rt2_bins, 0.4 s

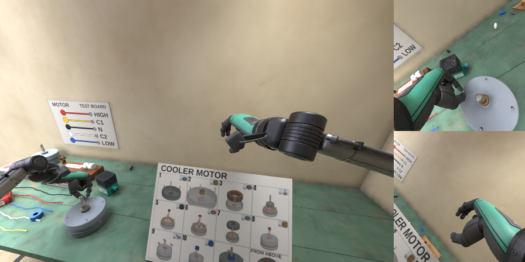R 519 -146 1178, 57 11 -82, 81 14 58, 43, tips 15 18 124, 24 75 125, 6 75 125, -10 40 66, -21 39 59. L 613 405 902, -13 -9 -99, -95 30 10, 0, tips 18 -39 123, 16 -60 125, 6 -44 73, -10 -40 65, -21 -40 59. Base. Camera 137 -9 1367, 92 -9 -37, -9 -100 1

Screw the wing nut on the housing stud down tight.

0 128 128 128 128 128 128 142 128 128 128 128 128 128 128 128 128 128 128 128 128 128 128 128 128 128 128 128 128 221 127 132 128 128 128 128 128 128 128 128 128 128 128 128 128 128 128 128
